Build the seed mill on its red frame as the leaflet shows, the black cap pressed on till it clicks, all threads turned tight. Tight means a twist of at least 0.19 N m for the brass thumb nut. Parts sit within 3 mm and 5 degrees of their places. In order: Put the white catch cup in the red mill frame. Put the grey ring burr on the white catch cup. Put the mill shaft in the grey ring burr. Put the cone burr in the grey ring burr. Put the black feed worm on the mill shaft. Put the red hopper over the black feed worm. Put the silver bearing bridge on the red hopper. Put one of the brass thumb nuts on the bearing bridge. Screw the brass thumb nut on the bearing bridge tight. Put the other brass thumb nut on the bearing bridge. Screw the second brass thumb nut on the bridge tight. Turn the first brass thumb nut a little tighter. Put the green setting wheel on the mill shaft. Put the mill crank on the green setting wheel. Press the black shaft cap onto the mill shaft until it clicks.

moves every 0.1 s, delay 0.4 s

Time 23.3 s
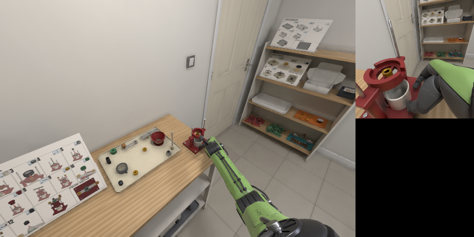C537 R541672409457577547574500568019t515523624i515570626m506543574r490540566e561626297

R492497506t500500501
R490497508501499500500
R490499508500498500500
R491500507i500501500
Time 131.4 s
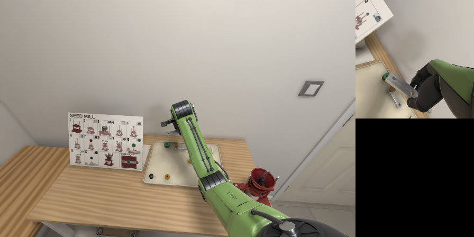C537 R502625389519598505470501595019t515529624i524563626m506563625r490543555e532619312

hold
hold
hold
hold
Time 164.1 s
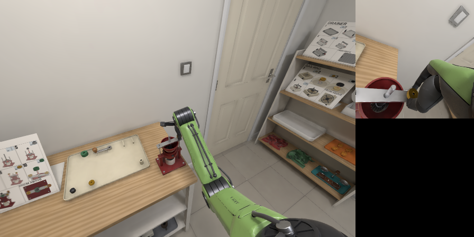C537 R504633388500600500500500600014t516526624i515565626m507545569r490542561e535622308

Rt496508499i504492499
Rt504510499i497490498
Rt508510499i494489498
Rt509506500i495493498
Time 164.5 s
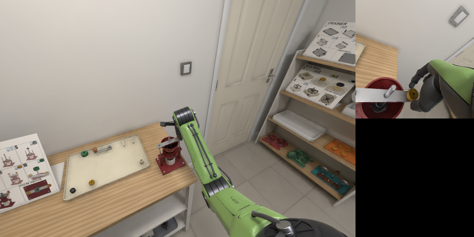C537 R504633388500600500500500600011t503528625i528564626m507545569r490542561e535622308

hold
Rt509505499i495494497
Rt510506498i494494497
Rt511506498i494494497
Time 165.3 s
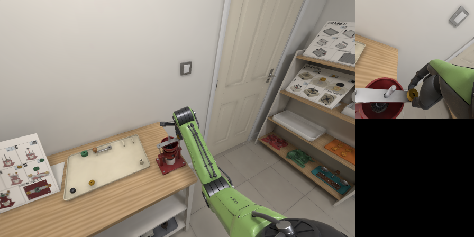C537 R504633388500600500500500600005t505532624i525559626m507545569r490542561e535622308

Rt505500500i497501500
Rt503497500i498503500
Rt502496500i498504500
Rt498497499i503503499
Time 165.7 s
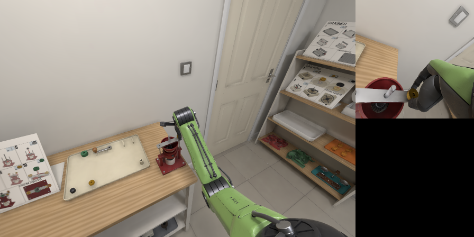C537 R504633388500600500500500600010t513528625i517562626m507545569r490542561e535622308

Rt491500500i509500500
Rt486505500i514496500
Rt485508500i513493500
Rt492508499i507492499
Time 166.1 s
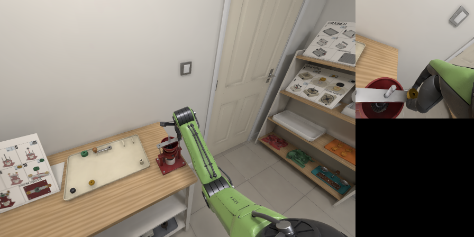C537 R504633388500600500500500600015t516525624i515566626m507545569r490542561e535622308

Rt501509499i500491498
Rt507510499i494490498
Rt508510499i493490498
Rt509506500i495493498
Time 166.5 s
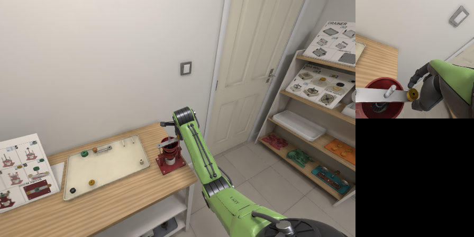C537 R504633388500600500500500600009t501530624i530561626m507545569r490542561e535622308

Ri495493497
Rt510506499i495494497
R501501500t511506498i494494497
Rt512507498i494493497
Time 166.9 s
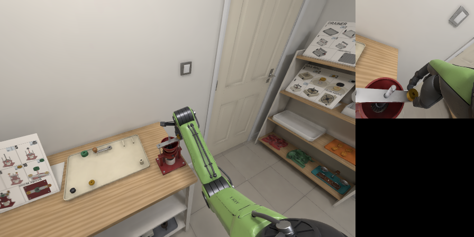C537 R504633388500600500500500600002t502534624i528557626m507545569r490542561e535622308

Rt512508498i494493497
Rt511509497i494491497
Rt511510497
Ri498490497
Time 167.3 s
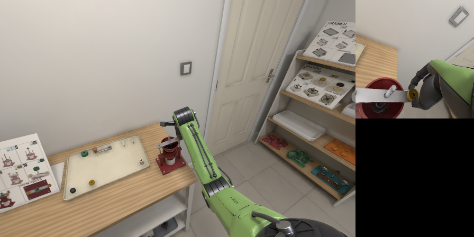C537 R504633388500600500500500600006t505531624i524560626m507545569r490542561e535622308

Rt504499500i498502500
R499500499t502497500i499504500
Rt500497499i501504499
R499500500t494498499i506501499
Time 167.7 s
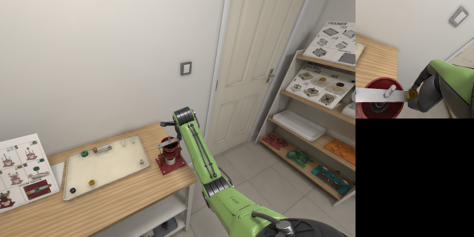C537 R504633388500600500500500600011t514528625i516563626m507545569r490542561e535622308

Rt487502500i512497500
Rt484506500i514494500
Rt489508500i510492500
Rt498509500i503492499
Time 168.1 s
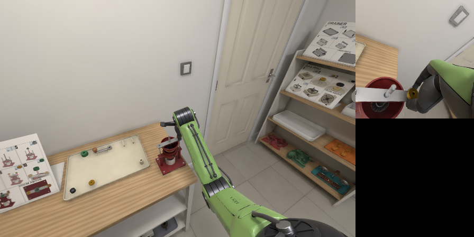C537 R504633388500600500500500600016t516525624i516567625m507545569r490542561e535622308

Rt505510499i496490498
Rt509511499i494490497
Rt509507500i495492498
Ri495493498
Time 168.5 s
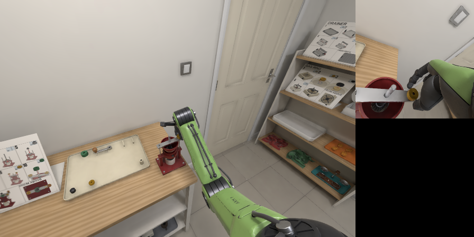C537 R504633388500600500500500600007t500531624i531560626m507545569r490542561e535622308

Rt509506499i494493498
Rt510506498i493494497
Rt511507497i493493496
Rt512508497i494492496
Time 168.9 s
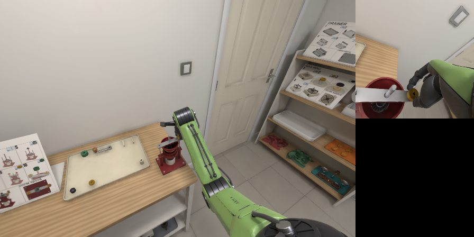C537 R504633388500600500500500600003t502534624i528557626m507545569r490542561e535622308

Rt511509497i495492497
Rt510510497i496491497
hold
Rt503500500i497501500
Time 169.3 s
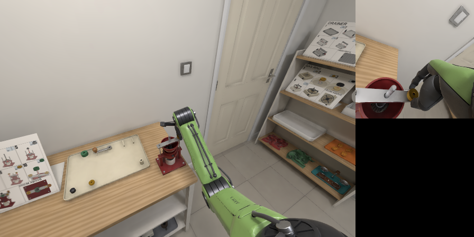C537 R504633388500600500500500600008t508530624i522561626m507545569r490542561e535622308

Rt502496500i499504500
Rt501496500i499504500
Rt496497500i503502500
Rt489501500i509499500
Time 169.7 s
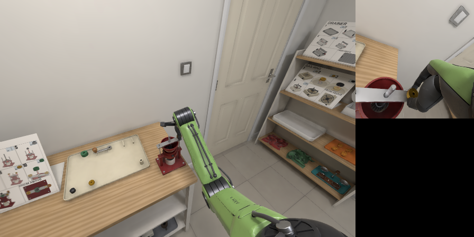C537 R504633388500600500500500600010t515529624i516563626m507545569r490542561e535622308

Rt485505500i514495500
Rt486508500i513493500
Rt494508499i506492499
Rt502510499i498491498
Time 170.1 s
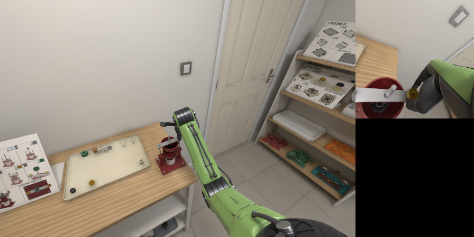C537 R504633388500600500500500600016t514525624i517566626m507545569r490542561e535622308

Rt508511499i494490498
Rt510506500
Ri496493498
Rt509505499i495494497
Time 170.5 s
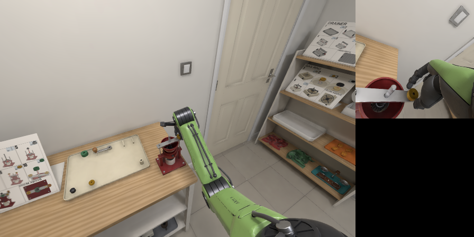C537 R504633388500600500500500600004t500533624i531559625m507545569r490542561e535622308

Rt509505499i494494497
Rt510506498i493494497
Rt511507498i494493497
Rt511508497i494492497
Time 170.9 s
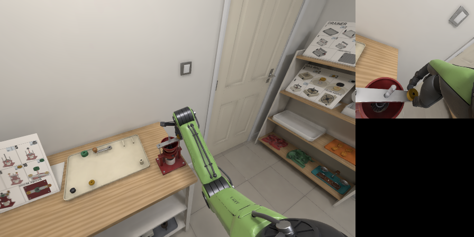C537 R504633388500600500500500600002t503534624i528557626m507545569r490542561e535622308

Rt511509497i495491497
Rt510510497
Rt505500500i498500500
Rt503498500i499503500
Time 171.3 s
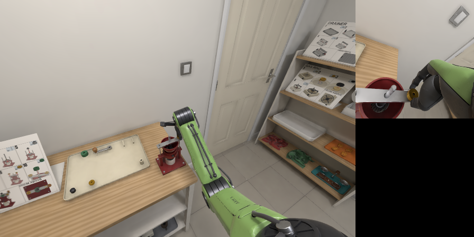C537 R504633388500600500500500600008t508530624i521561626m507545569r490542561e535622308

Rt502496500i499504500
Rt499497499i501503499
Rt492499499i507501499
Rt486503500i513497500
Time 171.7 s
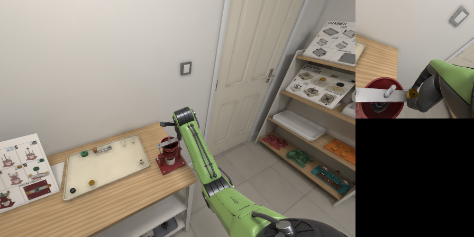C537 R504633388500600500500500600012t515528625i515563626m507545569r490542561e535622308

R500500500t485507500i514494500
Rt491508500i509492500
Rt499509500i501491499
Rt506510499i495490498
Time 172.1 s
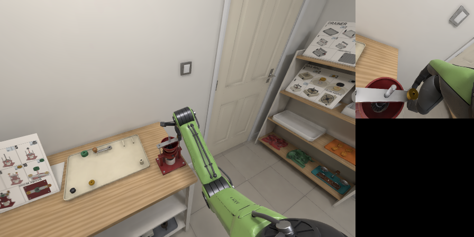C537 R504633388500600500500500600016t512525624i519566625m507545569r490542561e535622308

Rt508510499i494490497
Rt509506500i495493498
Ri495493498
Rt509505499i494494497
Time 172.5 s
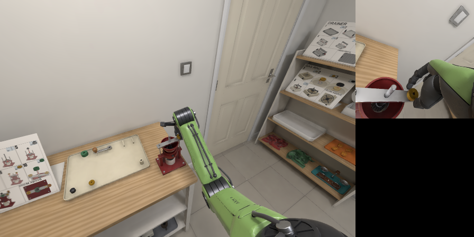C537 R504633388500600500500500600003t501534624i530557625m507545569r490542561e535622308

Rt510506498i494493497
Rt511506498i494493497
Rt512507498i494492497
Rt512509497i494492497
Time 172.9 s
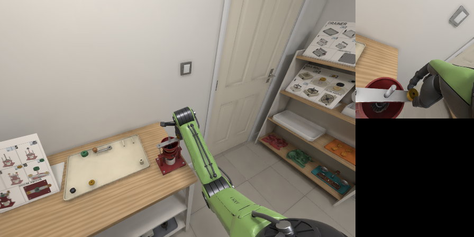C537 R504633388500600500500500600003t503534625i527558626m507545569r490542561e535622308

Rt511510497
Ri498490497
Rt504500500i498501500
Rt503497500i499504500
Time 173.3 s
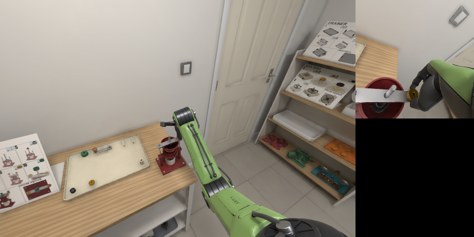C537 R504633388500600500500500600009t509529625i520562626m507545569r490542561e535622308

Rt501496499
Rt495498499i505502499
Rt488501500i511498500
Rt484506500i514495500
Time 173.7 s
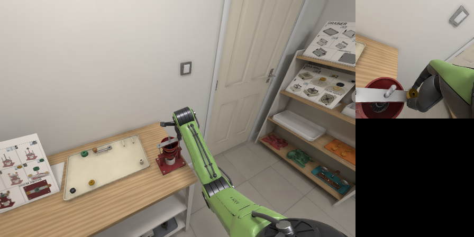C537 R504633388500600500500500600012t516527625i515564626m507545569r490542561e535622308

Rt488508500i511492500
Rt495509500i504492499
Rt503510499i497490498
Rt508510499i494490497
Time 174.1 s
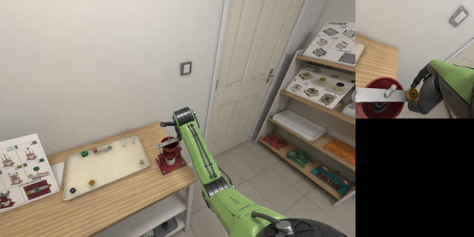C537 R504633388500600500500500600015t509526624i523566626m507545569r490542561e535622308

Rt509507500
Rt509506500i495493498
Rt510506499i495493497
Rt510506498i494493497
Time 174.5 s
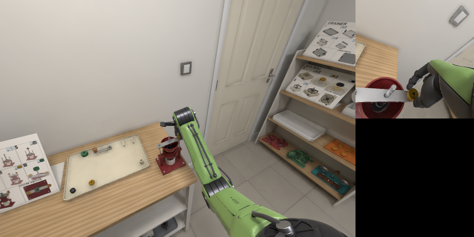C537 R504633388500600500500500600002t501534624i529557626m507545569r490542561e535622308

Rt511506498i493493497
Rt512507498i493493497
Rt512508498i494492497
Rt511510497i495491497
Rt510511497
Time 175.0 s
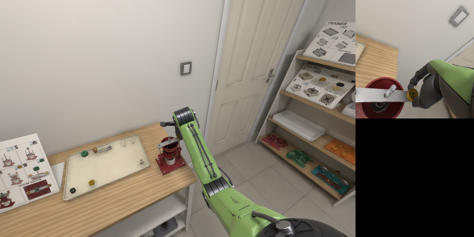C537 R504633388500600500500500600005t504532624i526559626m507545569r490542561e535622308

Rt504500499i497500499
Rt502497499i499503499
Rt501496500i499504500
Rt498497500i503502500
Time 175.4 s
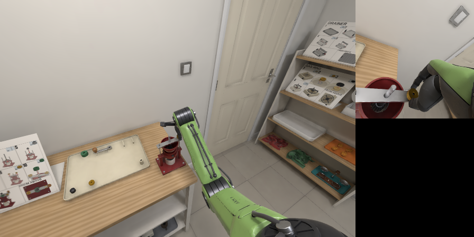C537 R504633388500600500500500600011t512529625i518563626m507545569r490542561e535622308

Rt491500500i509500500
R500500500t485504500i513496500
Rt485508500i513493500
Rt492508500i507492500
